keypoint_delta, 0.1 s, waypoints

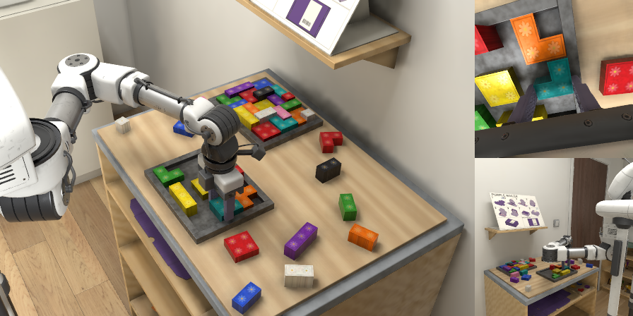R -35 908 889, 0 100 0, 53 0 -85, 54. Base. Camera 953, 0 65 76, 100 0 0

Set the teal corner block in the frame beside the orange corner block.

R500500500494500509506500492 B500500500
